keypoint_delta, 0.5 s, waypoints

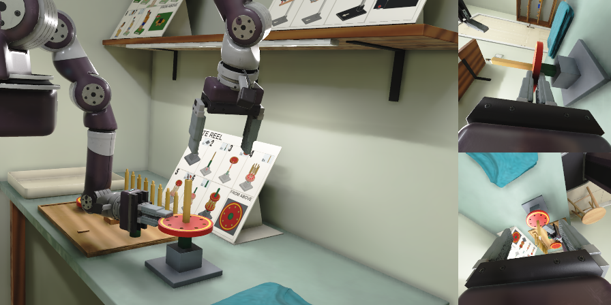R -6 122 801, -14 94 31, -92 -1 -39, 94. L -123 333 984, 86 0 -51, 0 100 0, 12. Base. Camera 1225, 1 17 99, 100 -7 0

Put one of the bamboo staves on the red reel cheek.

R500500500 L489500507500516500499480500 B500500500
